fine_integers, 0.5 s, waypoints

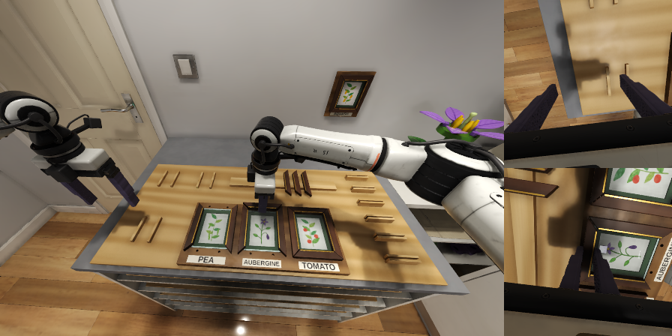R 464 -16 51, 0 0 -100, -100 1 0, 19. L 419 409 113, 0 0 -100, -1 -100 0, 116. Base. Head 3 43. Camera 153 4 501, 73 3 -68, 4 -100 0
46364,-1578,5061,-22037,22368,-17,1876,41891,40872,11311,31369,-151,44,11551,0,0,0,440,7506

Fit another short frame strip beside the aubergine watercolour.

46323,-1652,4459,-22038,22378,-13,776,41882,40861,11312,31366,-151,36,11551,-14,0,0,438,7501
